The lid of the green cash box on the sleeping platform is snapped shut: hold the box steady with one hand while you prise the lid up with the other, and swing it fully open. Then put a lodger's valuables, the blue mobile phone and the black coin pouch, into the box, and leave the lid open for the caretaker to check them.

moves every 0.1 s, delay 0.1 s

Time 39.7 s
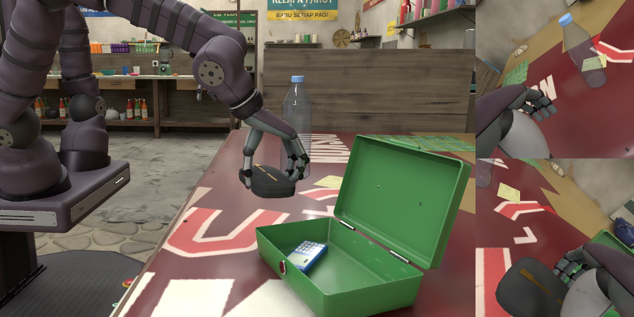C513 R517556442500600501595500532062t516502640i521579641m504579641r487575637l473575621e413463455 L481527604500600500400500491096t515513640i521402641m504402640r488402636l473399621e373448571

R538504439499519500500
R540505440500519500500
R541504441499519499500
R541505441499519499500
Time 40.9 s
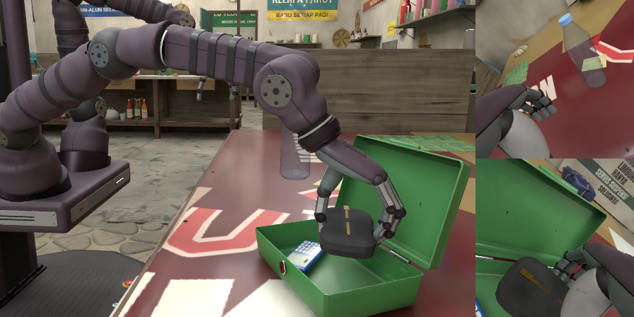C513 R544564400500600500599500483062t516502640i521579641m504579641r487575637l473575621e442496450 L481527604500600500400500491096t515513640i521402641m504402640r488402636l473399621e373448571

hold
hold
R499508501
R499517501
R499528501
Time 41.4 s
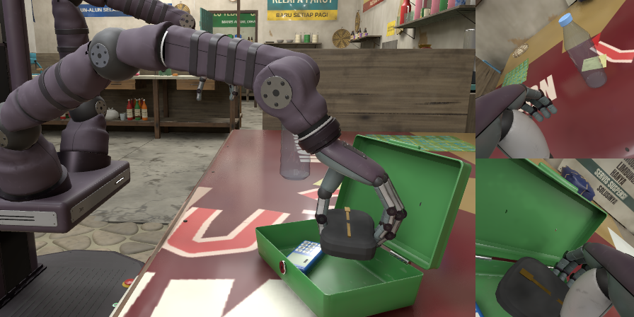C513 R544565400500600500599500483062t516502640i521579641m504579641r487575637l473575621e442496450 L481527604500600500400500491096t515513640i521402641m504402640r488402636l473399621e373448571

R499535501500499500500
R499536501
R499534500
R499527500
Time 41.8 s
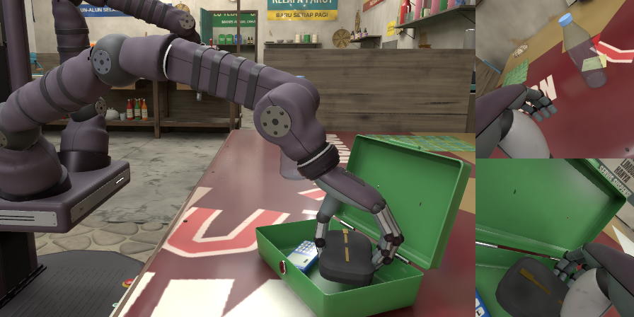C513 R545575400500600500599500484062t516502640i521579641m504579641r487575637l473575621e443499449 L481527604500600500400500491096t515513640i521402641m504402640r488402636l473399621e373448571

R499521501
R499512501
hold
R499501500
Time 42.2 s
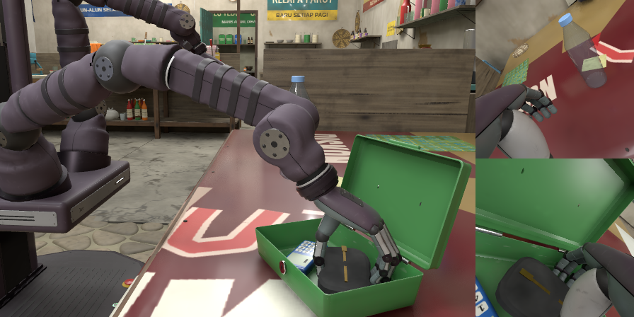C513 R544582400500600500599500484062t516502640i521579641m504579641r487575637l473575621e444502449 L481527604500600500400500491096t515513640i521402641m504402640r488402636l473399621e373448571

hold
hold
Rt499502500i500499500m500499500r501499500l500502500
Rt499495500i500507500m500507500r500509500l500509501
Rt499488500i500515500m500515500r500519500l500521501
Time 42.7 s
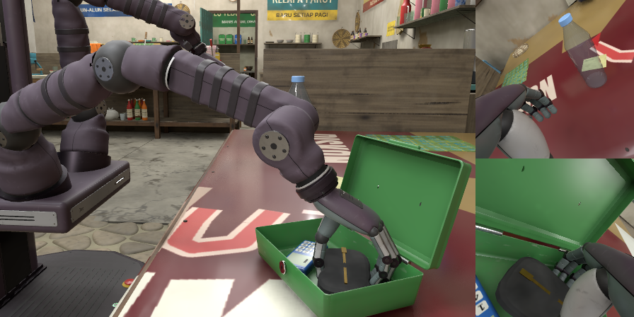C513 R544583400500600500599500484062t516502640i521579641m504579641r487575637l473575621e444502448 L481527604500600500400500491096t515513640i521402641m504402640r488402636l473399621e373448571

Rt499487499i500515499m500516499r500519499l500518500
Rt500490499i500511499m500511499r501514499
Rt500496500i500504500r500505499l500506499
R499494501m500501500
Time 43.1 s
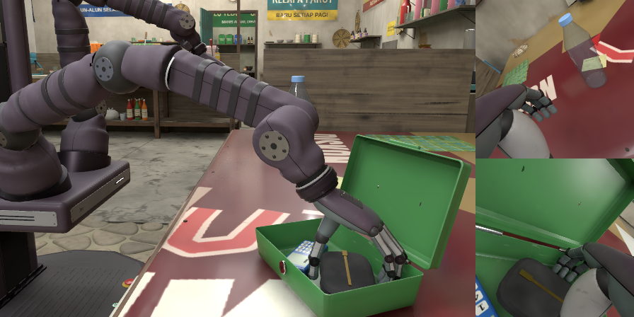C513 R544583400500600500599500484094t515487640i521596640m504596640r487597636l473596621e444502448 L481527604500600500400500491096t515513640i521402641m504402640r488402636l473399621e373448571

R499485501t500501500
R500472501
R500459500500499500500
R494450500500497500500
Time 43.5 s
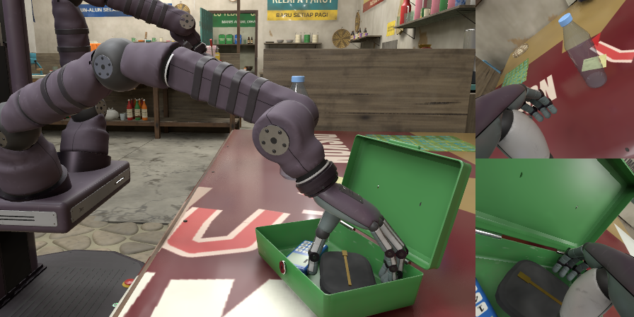C513 R544579400500600500599500484095t515487640i521597641m504597640r487598636l473600621e444501449 L481527604500600500400500491096t515513640i521402641m504402640r488402636l473399621e373448571

R484443499500495500500
R470443498500492500500
R455448498500490500500
R444455497500489500500
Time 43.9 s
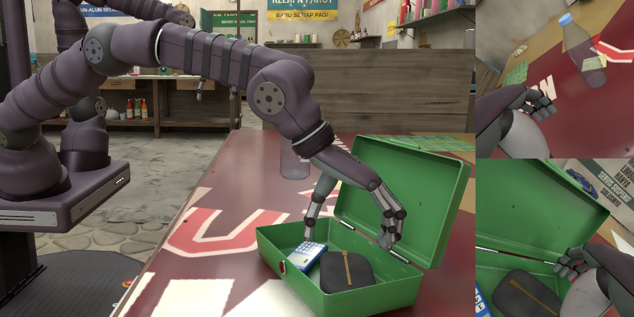C513 R541563399500600500599500488095t515487640i521597641m504597640r487598636l473600621e439492448 L481527604500600500400500491096t515513640i521402641m504402640r488402636l473399621e373448571

R438459497500489500500
R438462497501489500500
R441465497501490501500e454464495
R448469498501491501500
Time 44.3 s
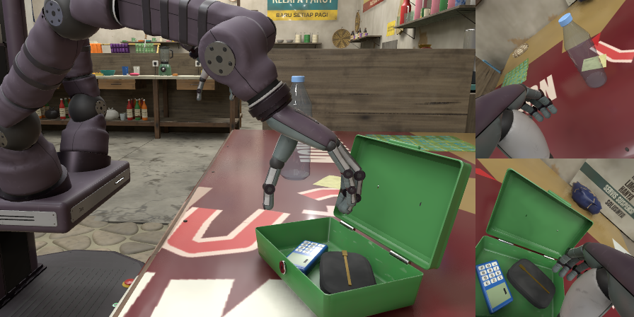C513 R523550398501600499600499500095t515487640i521597641m504597640r487598636l473600621e423476446 L481527604500600500400500491096t515513640i521402641m504402640r488402636l473399621e373448571

R456474498500492501500
R468481499500494501500
R481488499
R491494500
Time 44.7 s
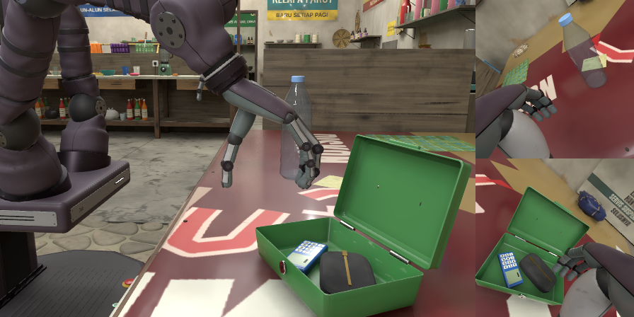C513 R509542398500600500600500509095t515487640i521597641m504597640r487598636l473600621e411468445 L481527604500600500400500491096t515513640i521402641m504402640r488402636l473399621e374448571

hold
hold
hold
hold
